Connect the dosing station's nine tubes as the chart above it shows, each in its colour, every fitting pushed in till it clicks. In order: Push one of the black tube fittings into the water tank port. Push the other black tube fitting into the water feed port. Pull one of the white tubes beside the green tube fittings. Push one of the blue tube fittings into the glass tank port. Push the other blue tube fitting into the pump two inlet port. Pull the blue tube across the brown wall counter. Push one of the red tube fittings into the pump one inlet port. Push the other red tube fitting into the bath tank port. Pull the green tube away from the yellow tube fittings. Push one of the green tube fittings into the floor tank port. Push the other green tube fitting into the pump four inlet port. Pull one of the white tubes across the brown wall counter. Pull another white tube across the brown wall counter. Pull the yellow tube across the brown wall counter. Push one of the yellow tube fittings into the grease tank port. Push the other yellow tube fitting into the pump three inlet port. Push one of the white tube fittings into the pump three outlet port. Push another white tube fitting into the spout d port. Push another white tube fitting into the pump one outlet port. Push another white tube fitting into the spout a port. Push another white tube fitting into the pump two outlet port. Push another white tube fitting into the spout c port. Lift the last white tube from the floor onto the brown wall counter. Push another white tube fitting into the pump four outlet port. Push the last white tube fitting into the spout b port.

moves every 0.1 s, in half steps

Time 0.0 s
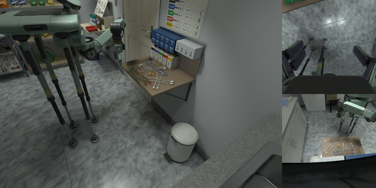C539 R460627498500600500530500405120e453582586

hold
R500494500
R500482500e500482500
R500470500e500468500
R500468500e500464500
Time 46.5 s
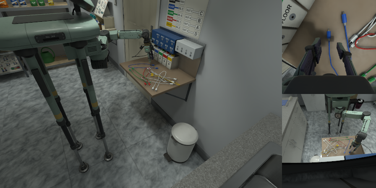C539 R526658578524597501469509405038e421605575

R513536502501494499500
R511538500
R511540500500498500500e508516503
R510538502e507510502
R507532502
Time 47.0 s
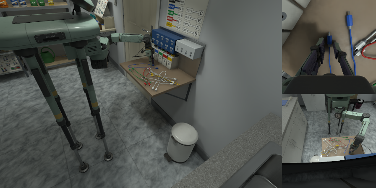C539 R529668579524597502471509405024e424609576

R503518500
hold
R500502500
hold
R500502500500500500476
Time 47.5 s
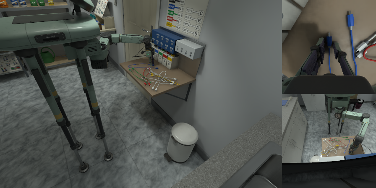C539 R529669579524597502471509405024e424610576

hold
hold
hold
hold
hold
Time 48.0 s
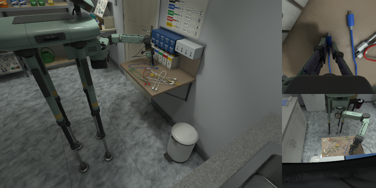C539 R529669579524597502471509405013e424610576

hold
hold
R496482499
R490460498499498499500
R489430500500490500500
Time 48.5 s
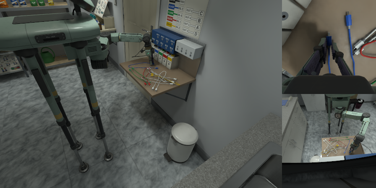C539 R528664578524597502473509404013e423609575

R489408503499480501500e494446491
R488400517496466501500e500438489
R488400537496456501500e502440487
R487404552494452503500e507448487
R488414559496450501500e510452487
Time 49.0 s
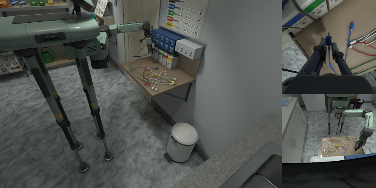C539 R525638586521597506506505400013e423594573

R487458561494450500500e506472492
R488508556494450500500e501496499
R494562537494452500500e500518506
R503592520497452500500e503528509
R520596520499466499500e518534510
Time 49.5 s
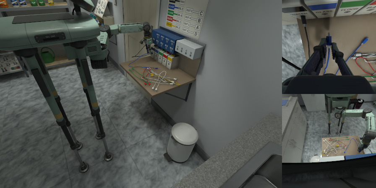C539 R524648597518598511548501412013e424594573

R536578532499482499500
R538554536
R532532530501496499500
R518512516
hold
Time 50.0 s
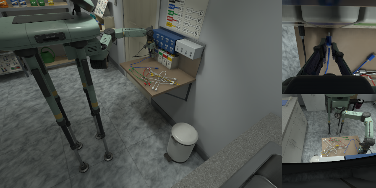C539 R531658603518598511553500415013e433601574

hold
hold
R507500504
R514500509
R517500509
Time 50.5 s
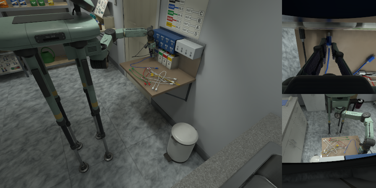C539 R533658604518598511553500415013e434602574

R514500509
R513500507
R513500510
R515500510
R517500512
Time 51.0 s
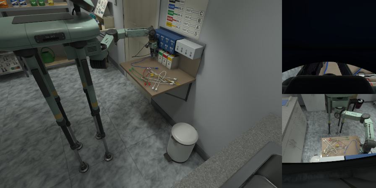C539 R536658606517598511553500415013e439602574

R515502510
hold
hold
R503500503e497490500
R497500500e490494501
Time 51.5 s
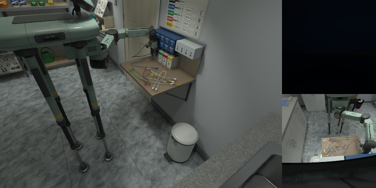C539 R536658606517598511553500415012e440602574

Re490498501
hold
hold
hold
R500498500500500500514
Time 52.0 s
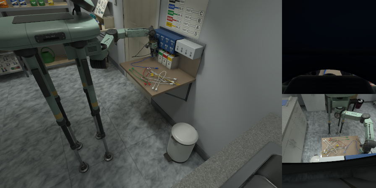C539 R536658606518598512553500415012e438602574

R500498500500500500511
hold
hold
hold
hold
